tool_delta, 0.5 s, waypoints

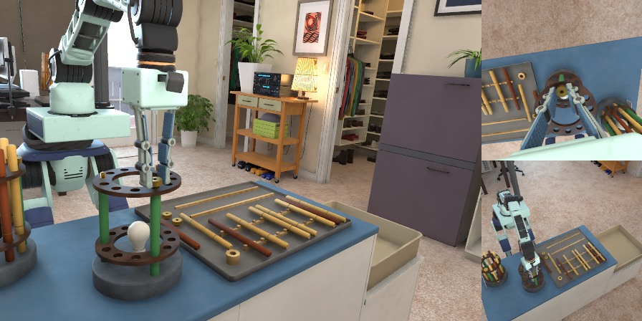R -140 191 597, 0 100 0, -66 0 -75, 24. Base. Camera 1131, 2 25 97, 100 -7 0

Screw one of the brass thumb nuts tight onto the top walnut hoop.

R500500498500500500515 B499500500
